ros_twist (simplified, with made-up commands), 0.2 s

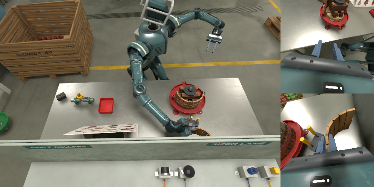R 662 -371 104, 52 64 -57, 77 -64 0, 13. L 437 234 234, 21 -76 -62, -96 -26 -1, 34. Base. Camera 660 -859 1116, -38 40 -84, 77 64 -5

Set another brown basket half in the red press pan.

right_twist: {linear: {x: 0.000, y: 0.000, z: 0.000}, angular: {x: 0.00, y: 0.00, z: 0.00}}
right_gripper: {position: 0.000}
left_twist: {linear: {x: 0.000, y: 0.000, z: 0.000}, angular: {x: 0.00, y: 0.00, z: 0.00}}
left_gripper: {position: 0.034}
cmd_vel: {linear: {x: 0.000, y: 0.000}, angular: {z: 0.00}}
